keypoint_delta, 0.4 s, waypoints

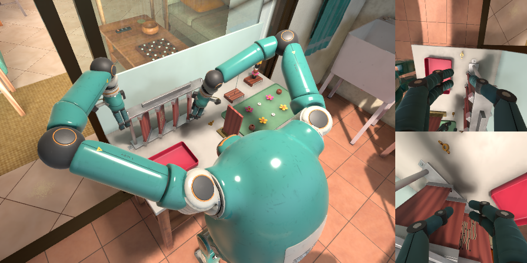R 16 765 761, -31 93 18, -3 18 -98, 28, tips 0 -23 146, 12 22 146, -12 22 147. L -263 662 588, 2 100 -2, -61 3 79, 28, tips 0 24 145, 12 -21 147, -12 -22 146. Base. Camera 1746, 4 77 64, 100 -5 0

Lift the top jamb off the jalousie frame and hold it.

R501516485502473551451473557t500500500i500501500m500501500 L557483575504499491493499504t500493499i500505499m500505499 B501500500
